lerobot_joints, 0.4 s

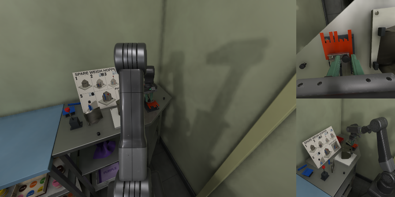R joints 11 41 71 0 68 -22, 600 -172 81, 1 0 -100, -18 98 0, 27. Torso joints 423. Base. Camera -82 -19 601, 79 -17 -59, -21 -98 0
{"j1.pos": 11.1, "j2.pos": 40.7, "j3.pos": 70.6, "j4.pos": 0.2, "j5.pos": 68.4, "j6.pos": -21.6, "grip.pos": 24, "t1.pos": 423.5, "forward.pos": 0.0, "left.pos": 0.0, "turn_left.pos": 0.0}

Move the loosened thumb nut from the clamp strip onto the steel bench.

{"j1.pos": 11.0, "j2.pos": 40.6, "j3.pos": 70.8, "j4.pos": -0.1, "j5.pos": 68.3, "j6.pos": 27.5, "grip.pos": 9, "t1.pos": 423.5, "forward.pos": 0.0, "left.pos": 0.0, "turn_left.pos": 0.0}
